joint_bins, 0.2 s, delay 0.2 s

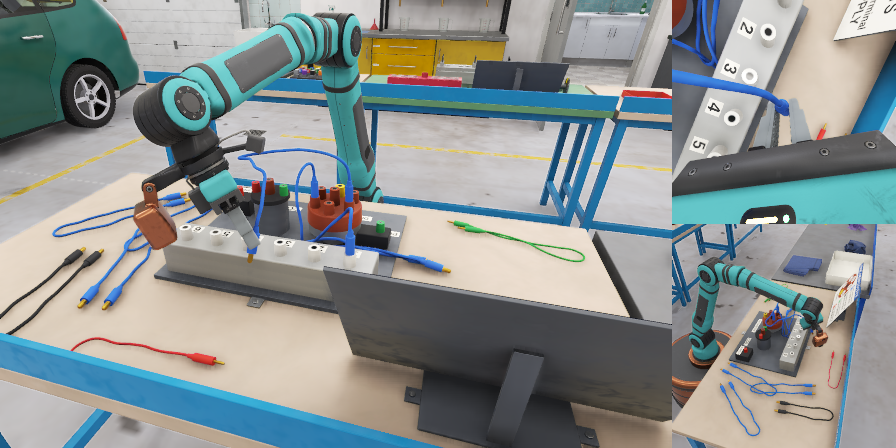R joints 5 17 82 25 87 38, 815 24 132, -5 43 -90, 73 63 25, 14. Base. Camera 1295 345 485, -81 -29 -50, -34 94 0

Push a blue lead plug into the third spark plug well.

129 129 132 136 142 139 1 128 128 128
